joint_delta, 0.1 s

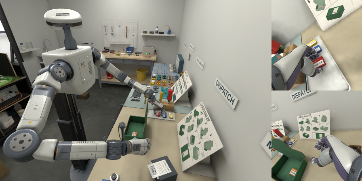R joints 25 63 -47 94 115 -25 4, 541 -246 214, -1 79 -62, 100 1 0, 36, tips 15 21 124, 21 73 125, 4 72 125, -13 73 122, -27 75 109. L joints 35 32 -51 61 38 -35 28, 640 264 22, 0 -11 -99, -100 2 0, 42, tips 15 -18 124, 21 -76 125, 4 -76 125, -13 -76 122, -28 -78 110. Torso joints 882. Base. Camera 592 -765 812, -15 87 -47, 98 17 1

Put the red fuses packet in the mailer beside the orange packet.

R501497499497499499500501t500500500i500500500m500501499r500499500l500500500 L507500484488510506501501t499500500i500501500m500500501r500501500l500500500 B500500500
